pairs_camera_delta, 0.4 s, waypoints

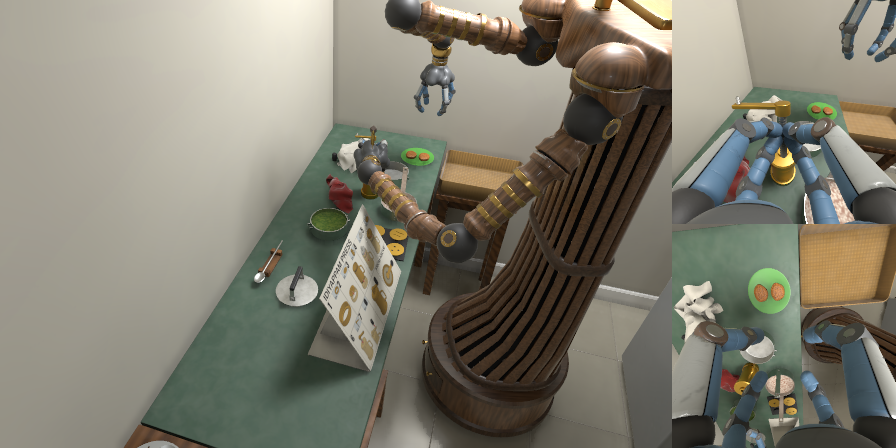R 397 -481 2026, -1 76 64, 38 60 -71, 83, tips 0 -51 179, 51 0 179, 0 51 179, -51 0 179. L 141 -283 1878, 11 -40 91, 73 -59 -35, 5, tips 0 11 176, 13 -3 177, 2 -14 177, -12 2 176. Base. Camera 1246, 1 -76 -65

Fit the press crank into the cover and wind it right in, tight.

R: position x=+0 y=+1 z=-1 rotation rx=+0.1 ry=+0.0 rz=+0.0 grip=-1 thumb thumb_x=+0 thumb_y=+1 thumb_z=+0 index index_x=+0 index_y=+0 index_z=+0 middle middle_x=+1 middle_y=+0 middle_z=+0 ring ring_x=+0 ring_y=+0 ring_z=+0 | L: position x=+5 y=+12 z=+64 rotation rx=+11.9 ry=-3.9 rz=-3.6 grip=-5 thumb thumb_x=+0 thumb_y=-14 thumb_z=-10 index index_x=-25 index_y=+5 index_z=-17 middle middle_x=-2 middle_y=+24 middle_z=-17 ring ring_x=+23 ring_y=-2 ring_z=-16 | base forward=+0 left=+0 turn_left=+0.0
